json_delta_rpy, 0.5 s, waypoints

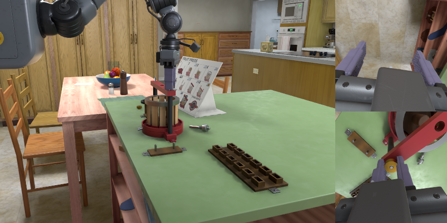R -63 -584 199, 0 1 -100, 93 -37 0, 24. L 387 63 298, 0 0 -100, 0 -100 0, 94. Base. Camera -1043 -419 380, 95 -15 -27, -16 -99 0

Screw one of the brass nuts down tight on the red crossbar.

{"right": {"position": {"x": -1.0, "y": -0.9, "z": 0.0}, "rotation": {"roll": -0.3, "pitch": 0.5, "yaw": -63.8}, "grip": 0.17}, "left": {"position": {"x": -0.4, "y": -0.4, "z": 0.1}}, "base": {"forward": -0.2, "left": 0.0, "turn_left": 0.0}}
